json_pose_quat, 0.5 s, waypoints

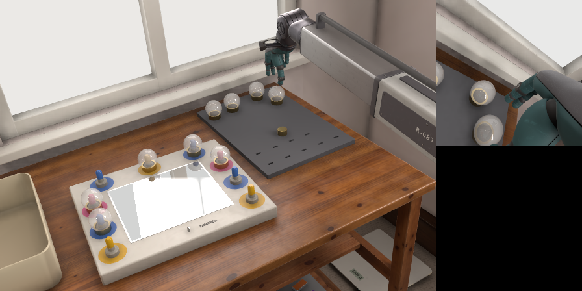R 821 -405 890, 0 0 -100, 82 -58 0, 64, tips 15 8 122, 24 87 123, 7 87 123, -8 31 78, -18 32 70. Base. Camera 13 777 1566, 57 -62 -54, -77 -63 -10
{"arm": {"position": [0.821, -0.405, 0.890], "rotation": [0.000, -0.887, -0.461, 0.000], "gripper": 0.064, "thumb": [0.015, 0.008, 0.122], "index": [0.024, 0.087, 0.123], "middle": [0.007, 0.087, 0.123], "ring": [-0.008, 0.031, 0.078], "little": [-0.018, 0.032, 0.070]}, "base": [0.000, 0.000, 0.000]}

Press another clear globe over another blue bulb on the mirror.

{"arm": {"position": [0.823, -0.411, 0.878], "rotation": [-0.002, -0.888, -0.459, -0.001], "index": [0.024, 0.087, 0.122], "middle": [0.006, 0.087, 0.123], "little": [-0.018, 0.033, 0.071]}}
